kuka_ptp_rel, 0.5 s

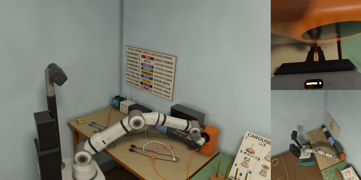R joints 24 49 57 19 56 -47, 784 -255 45, 41 11 -90, 26 -96 0, 13. Torso joints 282. Base. Camera -265 -1194 970, 46 81 -36, 87 -49 3

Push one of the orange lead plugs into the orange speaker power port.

PTP_REL {A1 0.86, A2 -3.03, A3 6.46, A4 2.39, A5 -4.51, A6 -3.12}
GRIP(6.6)
